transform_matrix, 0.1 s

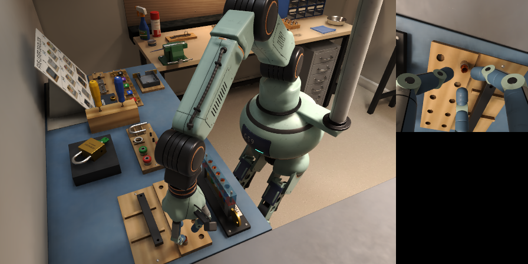R 539 207 71, 0 0 -100, 88 -48 0, 28, tips 0 -21 146, 19 11 146, -19 11 146. Base. Camera 757 540 684, -48 -62 -62, -79 62 -1
matrix: 0.484 0.875 -0.003 0.539 0.875 -0.484 0.000 0.207 -0.001 -0.003 -1.000 0.071; gripper: 0.028; thumb: 0.000 -0.021 0.146; index: 0.019 0.011 0.146; middle: -0.019 0.011 0.146
base: 0.000 0.000 0.000

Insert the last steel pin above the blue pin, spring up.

matrix: 0.484 0.875 0.005 0.543 0.875 -0.484 0.003 0.208 0.005 0.003 -1.000 0.065; thumb: 0.000 -0.022 0.146
